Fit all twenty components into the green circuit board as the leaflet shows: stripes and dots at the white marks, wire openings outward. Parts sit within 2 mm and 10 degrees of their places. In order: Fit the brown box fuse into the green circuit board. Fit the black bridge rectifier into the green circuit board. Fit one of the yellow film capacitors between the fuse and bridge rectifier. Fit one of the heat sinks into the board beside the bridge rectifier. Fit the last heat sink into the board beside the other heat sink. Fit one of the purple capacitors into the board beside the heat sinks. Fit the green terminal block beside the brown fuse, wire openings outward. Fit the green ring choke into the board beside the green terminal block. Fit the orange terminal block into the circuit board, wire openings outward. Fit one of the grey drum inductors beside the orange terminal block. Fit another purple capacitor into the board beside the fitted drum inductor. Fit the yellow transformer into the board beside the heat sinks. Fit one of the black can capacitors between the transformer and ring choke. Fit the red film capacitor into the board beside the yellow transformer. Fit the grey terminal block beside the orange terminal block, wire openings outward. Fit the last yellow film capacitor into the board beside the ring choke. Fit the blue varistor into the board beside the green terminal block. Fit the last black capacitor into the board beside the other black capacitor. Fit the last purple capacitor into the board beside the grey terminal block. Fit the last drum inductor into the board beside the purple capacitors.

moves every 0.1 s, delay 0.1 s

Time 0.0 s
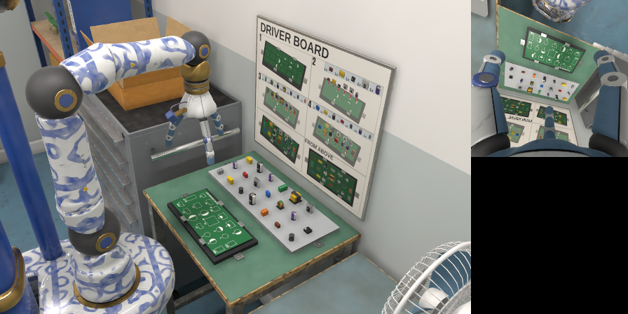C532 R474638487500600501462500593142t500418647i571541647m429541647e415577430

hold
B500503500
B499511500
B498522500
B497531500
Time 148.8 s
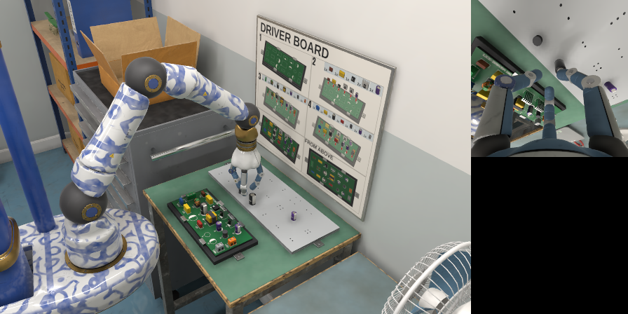C532 R507699520500600499578500438029t500478646i519511647m480511647e446594487

R506504501
hold
hold
hold
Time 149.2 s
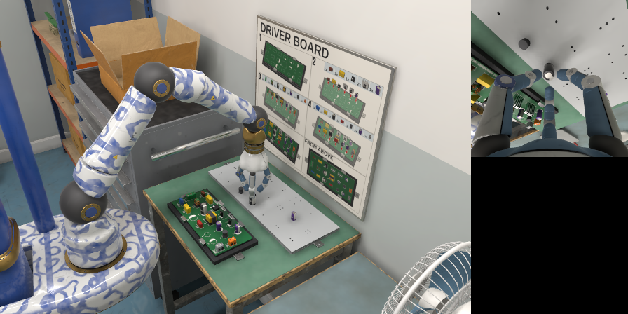C532 R511701521500600499579499439029t500478646i519511647m480511647e449597488

hold
hold
R499500500
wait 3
R500503501
R499506501
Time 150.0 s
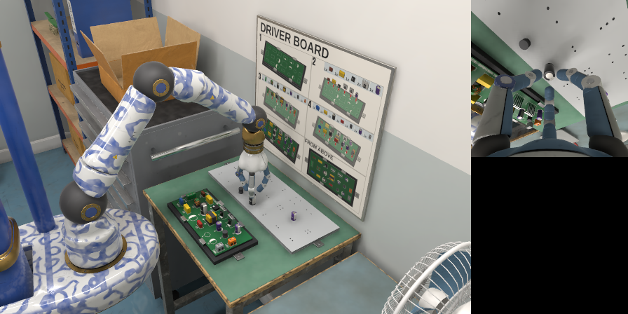C532 R511701521501600499579499439029t500478646i519511647m480511647e449597488

R499508500500499499500
R499508500
R500508500
R500507500t500502500i497498500m503499500
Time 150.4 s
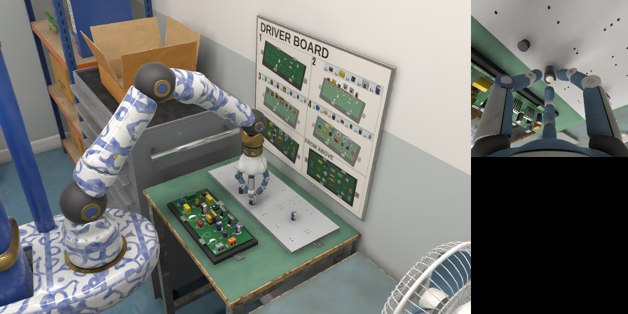C532 R510704521502600499580498440029t500478646i519511647m480511647e449597489

R500504500t500504500i496497500m505498500
Rt500504500i496497500m505497500
R500500500t500504500i495497500m505497500
Rt500504500i495497500m505497500
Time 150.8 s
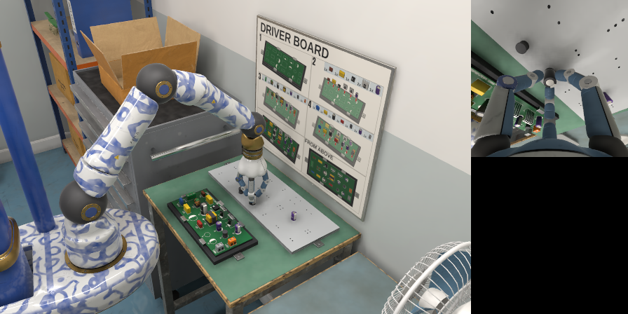C532 R510706521502600499580498440022t500481646i516509647m484510647e450598489

Rt500505500i499500499m501500499
Rt500502499i495498497m505497497
Rt500502498i494497497
hold
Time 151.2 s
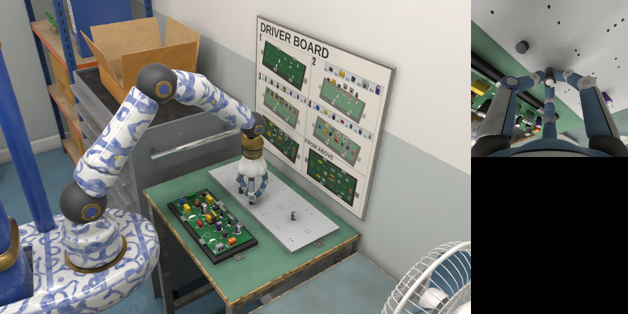C532 R510706521502600499580498440018t500483647i515509647m485509647e450598489

R500496500i495497498
R500490499500499500500
R497482498500490500500
R493477497500479501500
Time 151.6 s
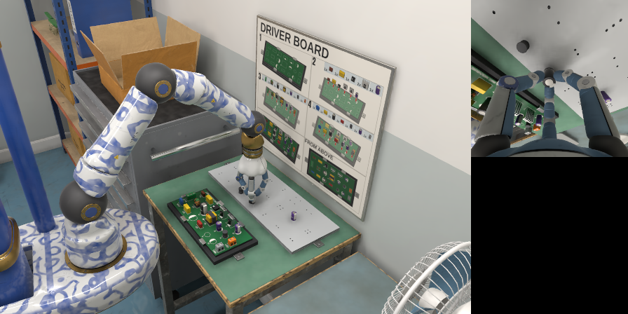C532 R510704521502600499580498440018t500482646i514508647m485508647e449597489

R488476495500470501500
R484479493500464500500
R480482491500459500500
R478485490500456501500
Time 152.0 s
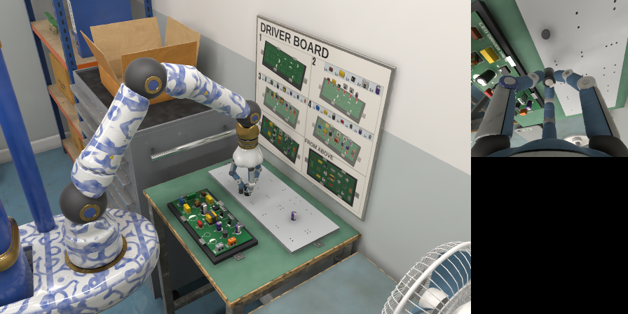C532 R506695519502600500597498477018t500482646i514508647m485508647e444592483

R477489489500454501500
R476492488500453500500
R474494488500452500500
R474496488500451501500
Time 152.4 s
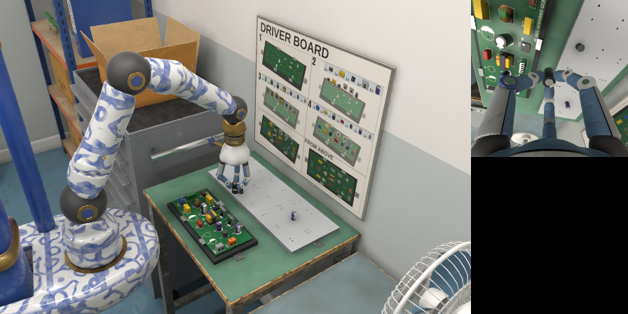C532 R496690514502600501590498543018t500482646i514508647m485508647e437586475

R474499488499450501500
R474500487499450500500
R474500487500451500500
R475500488500452500500
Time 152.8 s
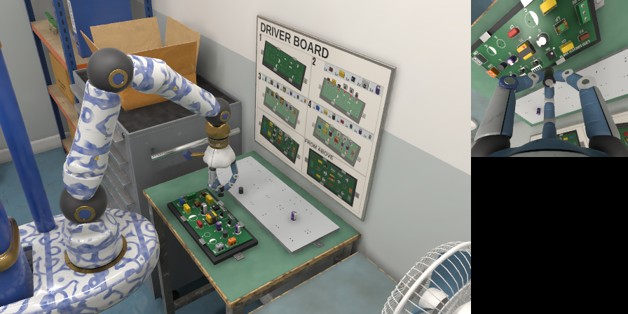C532 R484689509502600501538498592018t500482646i514508647m485508647e429582469

R475503488499453501500
R475506488499454501500
R476510489499457501500
R478513490500459500500
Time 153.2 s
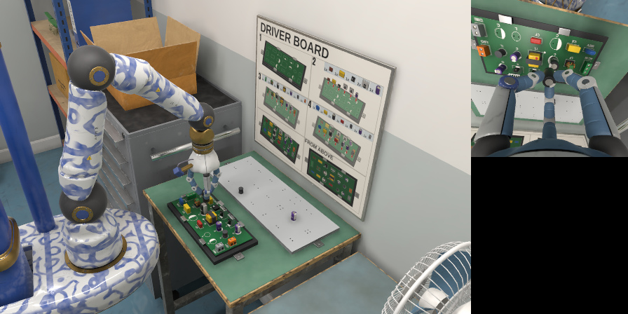C532 R473691504501600501470499595018t500482646i514508647m485508647e421579465

R482518491500462500500
R486520493499468500500
R492518496499481500500
R496513498500493501500
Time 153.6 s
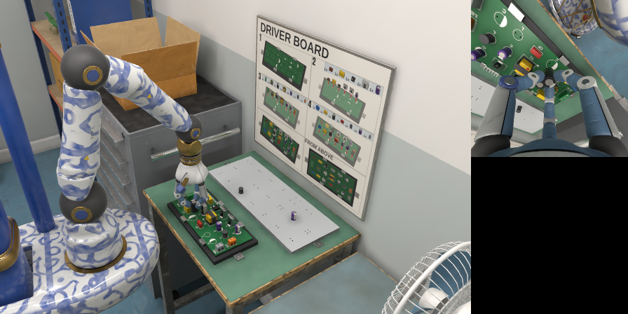C532 R466698501500600501425500566018t500482646i514508647m485508647e419579465

R499506499
R500502500500500500500
hold
hold
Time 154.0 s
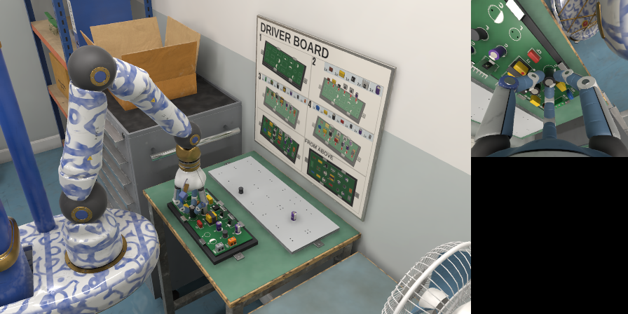C532 R465702500500600501420499561018t500482646i514508647m485508647e422579465

R500500500500503500500
R500502501500504500500
R500503501500503500500
R500503500
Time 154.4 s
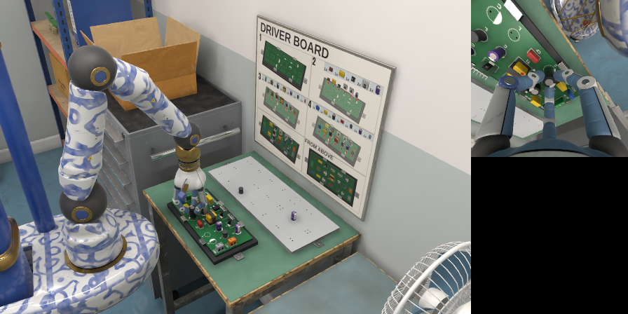C532 R465702500500600501422500563018t500482646i514508647m485508647e422579466

R499504500
R499504500
R500502500
hold
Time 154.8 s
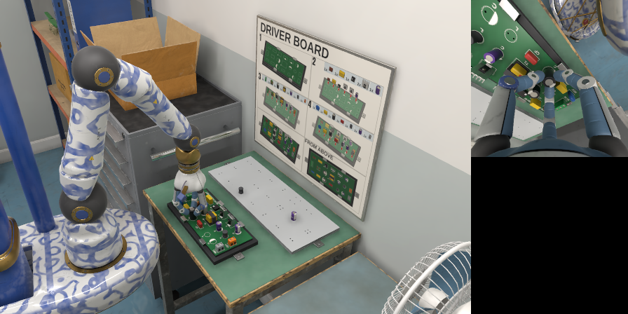C532 R464704500500600500423500564018t500482646i514508647m485508647e424580466

hold
Rt500502499i498499499m502499499
R500500500t500501500i499500500m501500500
Rt500499500i501501500m499501500
Rt500498500i502501500m498501500
Rt500497500i502501500m498501500
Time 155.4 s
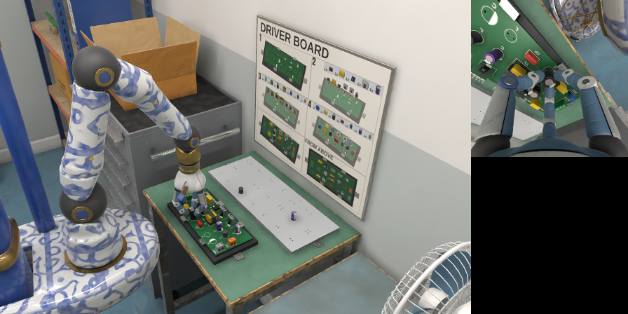C532 R464704500500600501423500564020t500481646i515508647m484509647e424580466

Rt500497500i502501500m498501500
Ri503502500m498502500
hold
R500495500
R501486500
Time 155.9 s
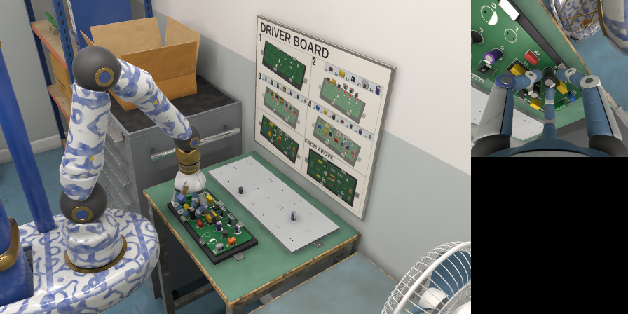C532 R464704500500600500423500564027t500478646i519510647m482511647e424580466

R511482500500501500500t500501500i497499499m502498499
R529486500500504500500t500503499i494497498m505497498
R547492501500507500500t500501500i498499499m501499499
R557497501500509500500t500503499i496498498m504498498
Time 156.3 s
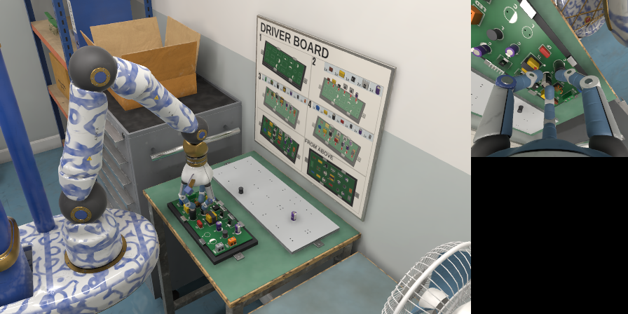C532 R473698500500600501426499567022t500480646i516509646m484509646e423579465

R562499501500511500500t500500501i502501501m499501501
R564500501500512500500t500501500i498499500m502499500
R564500501500513499500t500501500i498499500m502499500
R564500501500514498500t500500501i501501501m498501501
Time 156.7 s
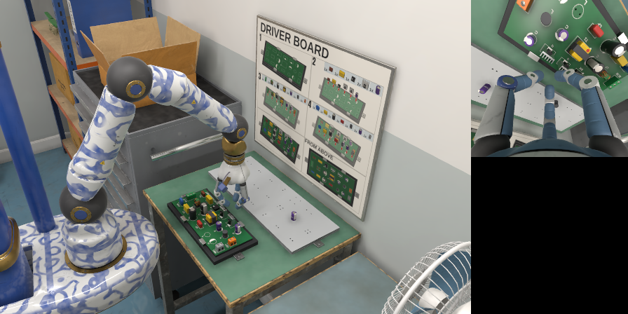C532 R499697501499600501437499578020t500481646i515509646m485509646e440586467

R564500501500514498500t500499500
R564500502500513498500i503502501
R560503502500511498500
R553507502500509498500
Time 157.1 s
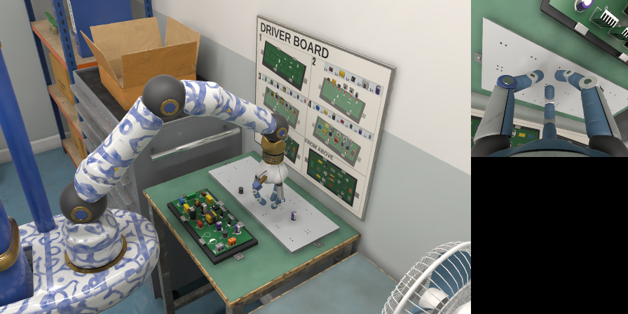C532 R526697501500600500453500588023t500480646i516510647m483510647e457597469

R540511501500507498500
R524516501501505499500
R511515500
R504508500
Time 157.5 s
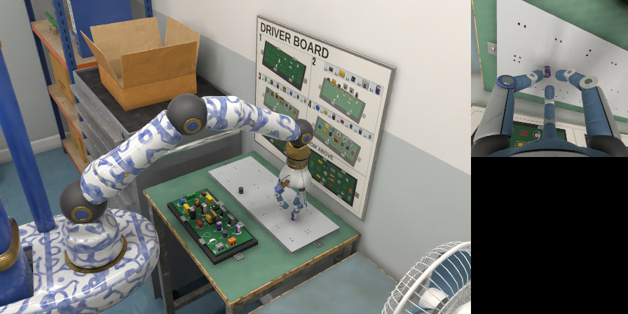C532 R540702501500600501461499592024t500480646i517510647m483510647e469610472

hold
R500500500500500499500
R500500500
hold
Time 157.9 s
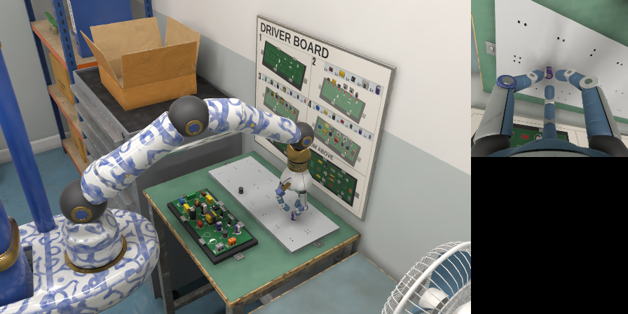C532 R541703501501600501462500592024t500480646i517510647m483510647e470611472

R500501500
R500505499
R500507499
R500508500
R500508500
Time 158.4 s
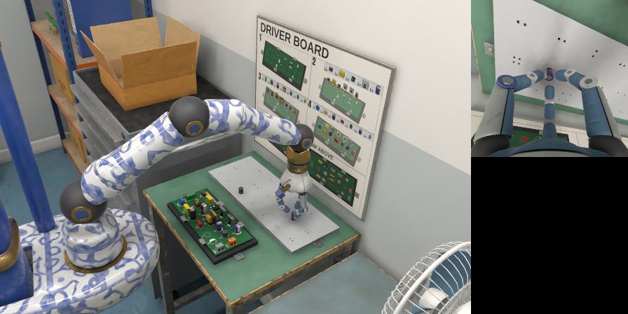C532 R541705501501600501462500592024t500480646i517510647m483510647e470612472

R500508500
R500506500t500504500i495497500m504497500
hold
Rt500504501m505497500
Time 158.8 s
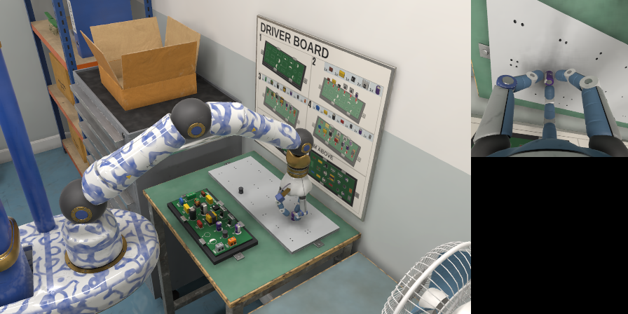C532 R541708501501600501462500592022t500481646i516510647m483510647e471613473

Rt500504501i495497500m505497500
Rt500505500i495497500m505497500
Rt500502499i498499499m502499499
Rt500504498i495497497m505497497
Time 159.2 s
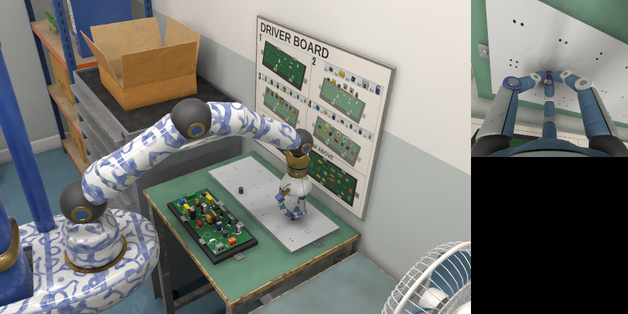C532 R541708501501600501461500592013t500485648i512507648m488507648e471613473

Ri495497496m505497496
R499498500
R499493500
R497486498500506500500
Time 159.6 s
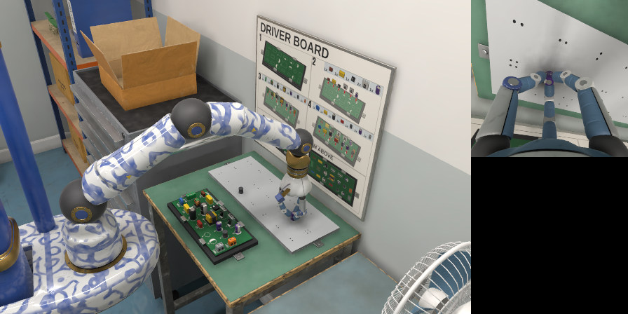C532 R541708501501600501461500592012t500485647i512507647m488507647e471613473

R492477496500516500500
R485475493500526500500
R478479490500534500500
R473486489500539501500
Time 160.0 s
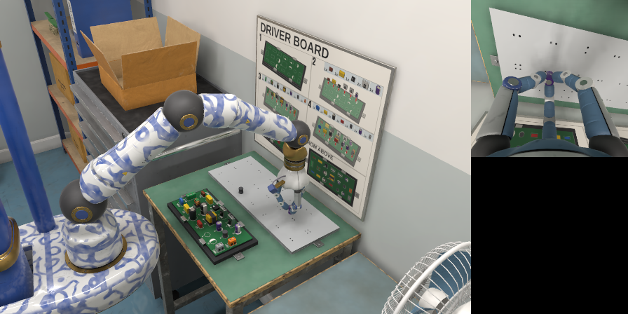C532 R537700499502600501482500598012t500485647i512507646m488507646e466606472

R470491487500542501500
R470495487500545501500
R470498487500547501500
R470499487500547501500
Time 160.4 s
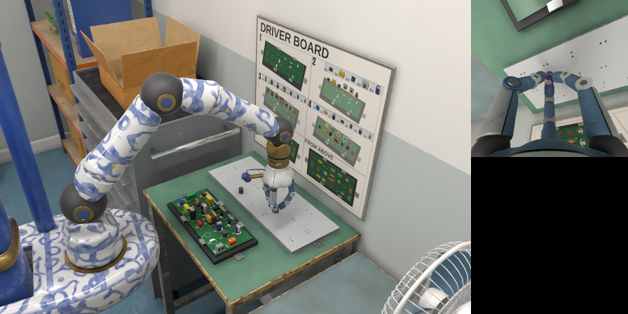C532 R525696494502600501543499590012t500485647i512507646m488507646e455596472

R469500487500548501500
R469500486500549501500
R469500486500550501500i496498498m504498498
R469499487500550501500
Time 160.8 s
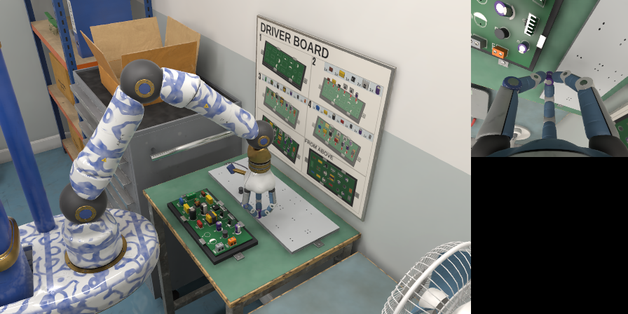C532 R512696489502600500591498540012t500485647i512507646m488507646e444589473

R469499487500549501500
R470500486500548501500
R469500486500546501500
R469501486499544501500
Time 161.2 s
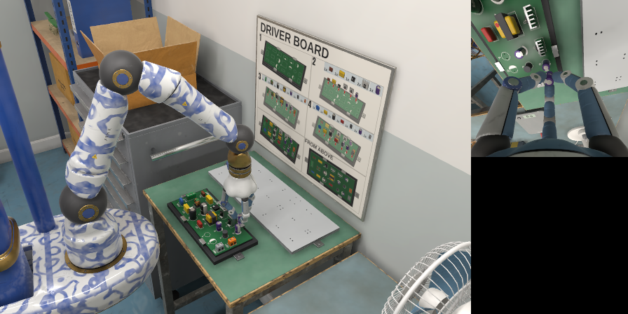C532 R499696483502600500595499469012t500485647i512507647m488507646e434584472

R469502486499542501500
R472507487500539500500
R474514488500536500500
R481517492499527501500
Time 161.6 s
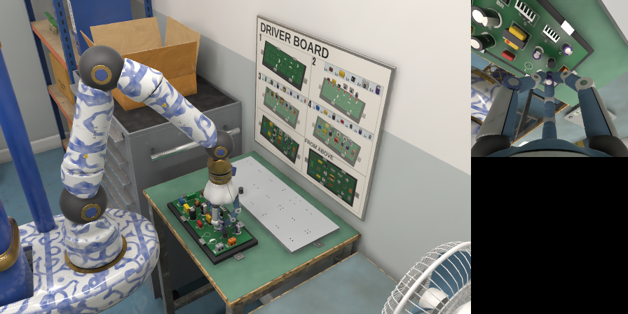C532 R486697477501600500559499420012t500485647i512507647m488507646e425581469

R491514496499513501500
R497509499500503500500
R499504500
R500501500
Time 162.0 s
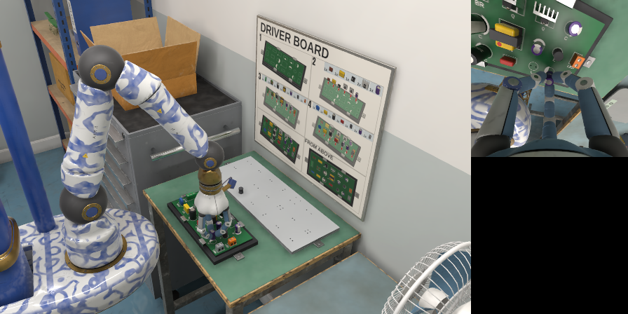C532 R481703475501600499538499407012t500485647i512507647m488507646e426581470

hold
hold
R500501500501502500500
R501503499501503501500
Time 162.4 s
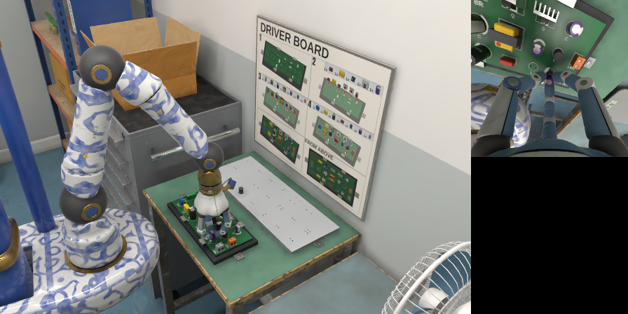C532 R481704475501600499538499408012t500485647i512507647m488507646e426581470

R501504499501502501500
R500503500
R499503500
R500504500
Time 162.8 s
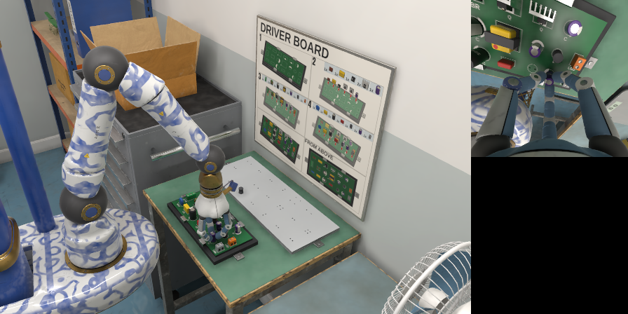C532 R481705475500600501535501406012t500485647i512507647m488507646e428581470

hold
R500501500t500504498m503497499
hold
hold
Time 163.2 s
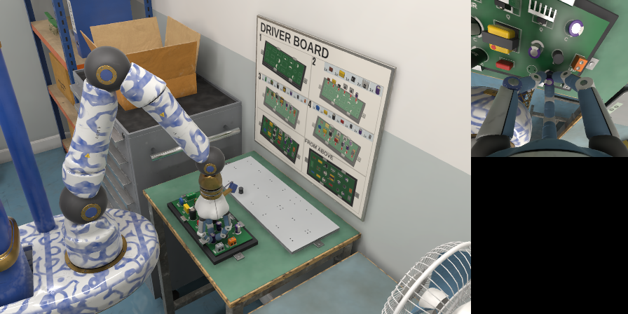C532 R481706475500600501535501407012t500486647i512507647m488507647e428582471

Rt500502499i498499499m502499499
Rt500500501i500499500m500500499
Rt500499500i501500500m499501500
Rt500498500i502501500m499501500
Rt500497500i502501500m498501500
Rt500497500i503501500m497501500
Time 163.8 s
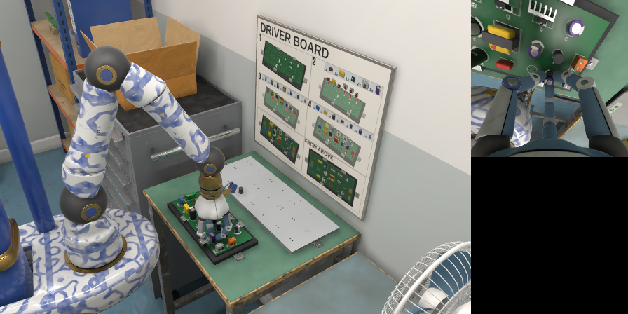C532 R481706475500600501535501407015t500484647i513508647m487508647e428582471

Ri503501500
Ri502501500m498501500
hold
hold
R500495500
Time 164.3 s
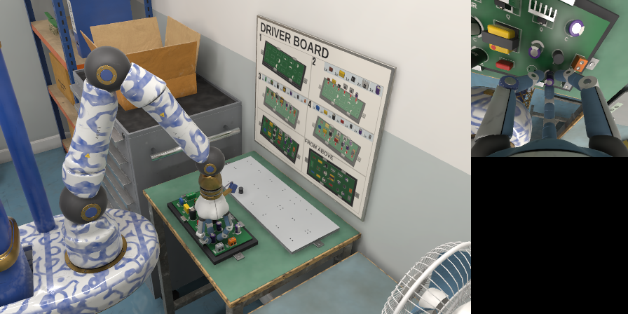C532 R481706475500600501535501407021t500481647i516509647m484509647e428582471

R501486501
R504481511500501500500t500498500i502501500m499501500
R509483527500502500500
R515489543499503500500
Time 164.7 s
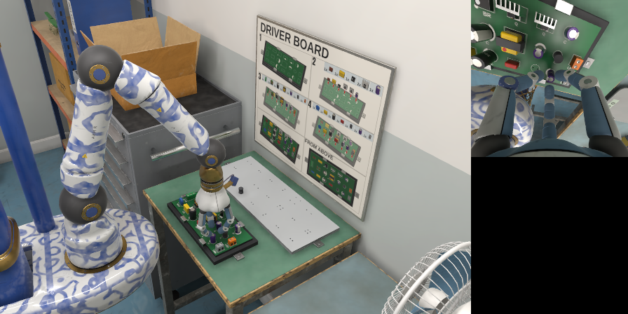C532 R482700478500600501534501406023t500481647i517510647m483510647e425581470

R519495554500503500500
R520499559500504500500
R520500561500504500500
R520500561501504499500
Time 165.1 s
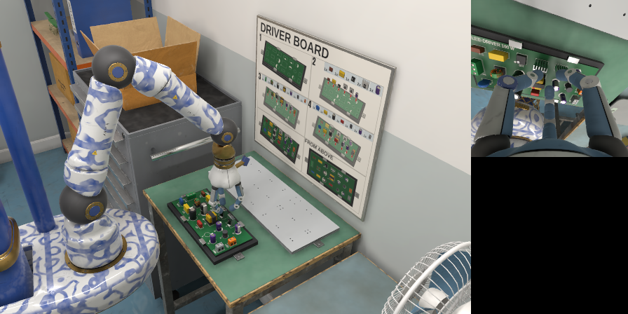C532 R490698501500600500529500404025t500480647i518510647m483510647e430584479

R521500561501504499500
R520502557501504499500
R518507551501503499500
R513513538501502499500
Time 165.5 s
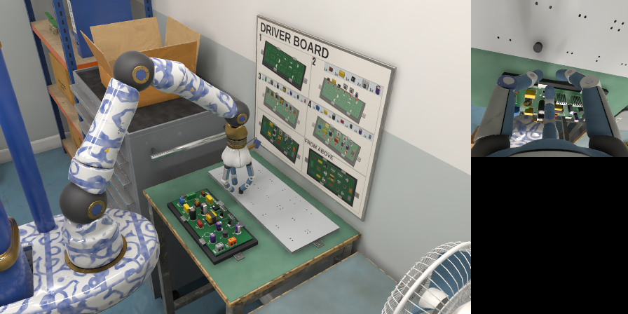C532 R499699526500600499524499403025t500480647i518510647m483510647e437592493

R507517522
R504515509501501499500
R502508502
hold
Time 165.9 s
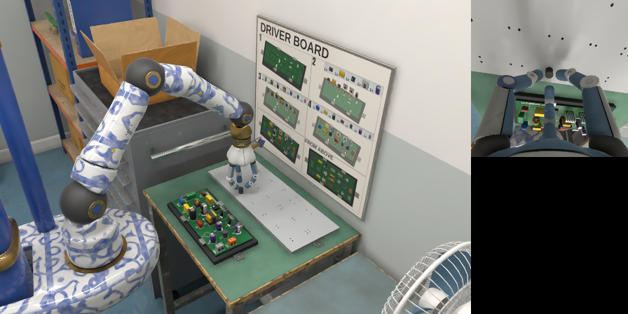C532 R502705535501600500522499403025t500480647i518510647m483510647e441599501

R500500499500500500500
hold
hold
R500504500
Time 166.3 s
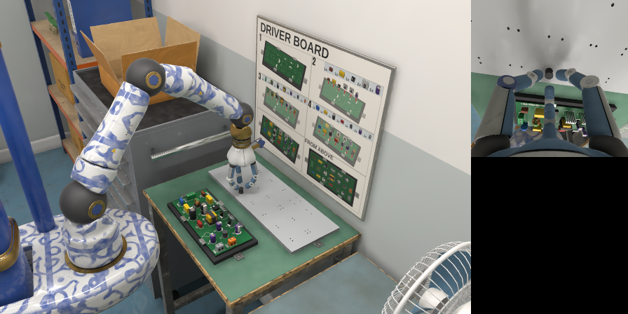C532 R502705535501600500522500402025t500480647i518510647m483510647e441599501

R500509500
R500511500
R500508500t500504500i497499500m503498500
R500504500t500506500i495497500m505497500
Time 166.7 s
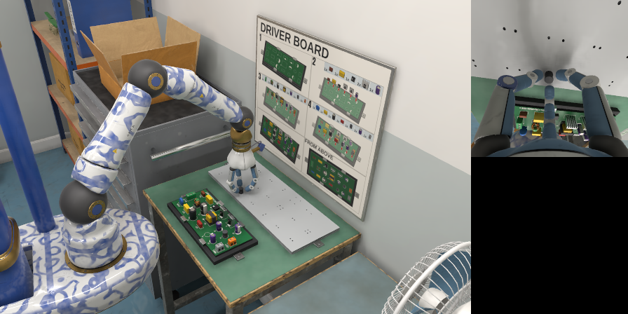C532 R502708535501600500522499402025t500480647i518510647m483510647e442601502

Rt500506500
Rt500506500i495497500m505497500
Rt500506500i495497500m505497500
Rt500502499i498499499m502499499
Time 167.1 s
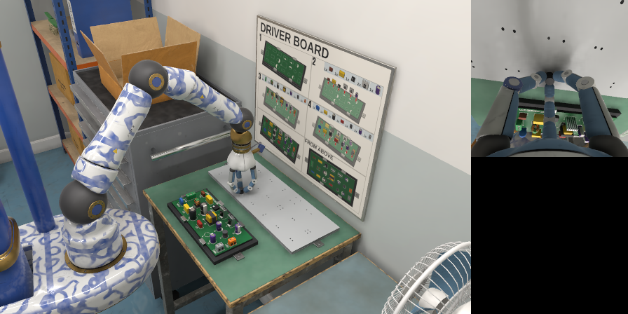C532 R502709535501600500522499402013t500486648i513507647m487507647e443601502

Rt500505497i495497497m505497497
hold
Rm505497497
R500496500t500504498
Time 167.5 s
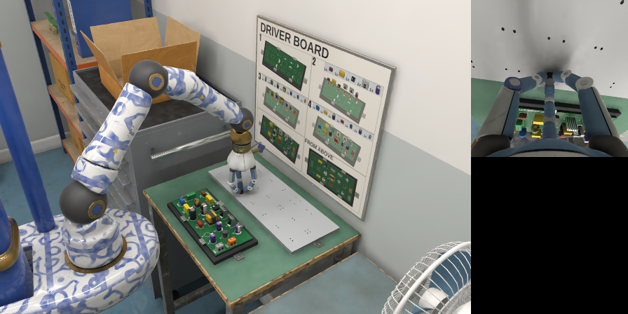C532 R502709535501600500522500402012t500487647i512507647m488507647e443601502

R499490499
R497480494
R494473487
R487472472499500501500
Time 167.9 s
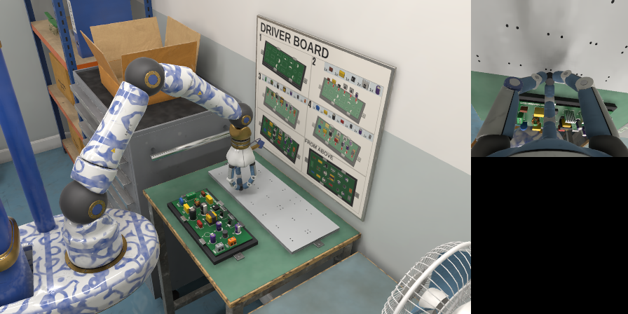C532 R501703533501600500522500402012t500487647i512507647m488507647e441599500

R481477458
R477486450
R475494447
R474499447
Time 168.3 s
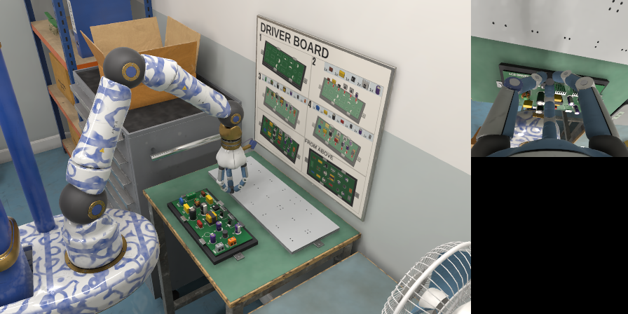C532 R493695515501600500522500402012t500487647i512507647m488507647e433588489

R474500446
R475503446
R476507449499500500500
R480514459
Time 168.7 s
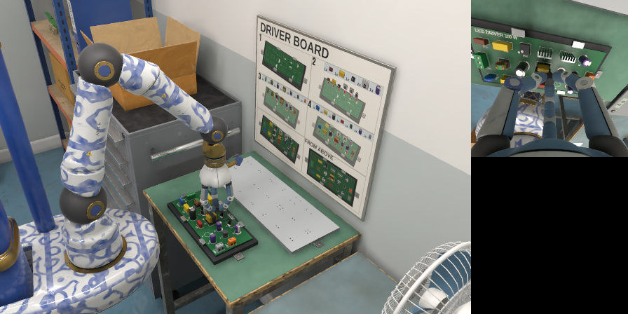C532 R482696493501600500522500402012t500487647i512507647m488507647e424581475

R486520471
R493519485
R497514494
R499507498
